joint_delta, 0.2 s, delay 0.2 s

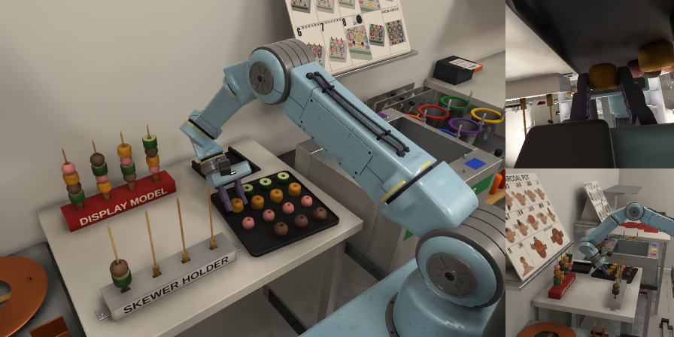R joints -7 63 2 75 -26 99 -23, 554 88 36, -65 0 -76, 0 -100 0, 30. Torso joints 575. Base. Camera -94 481 669, 67 -47 -57, -57 -82 0

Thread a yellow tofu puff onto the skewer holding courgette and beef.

R459430513519496562519499
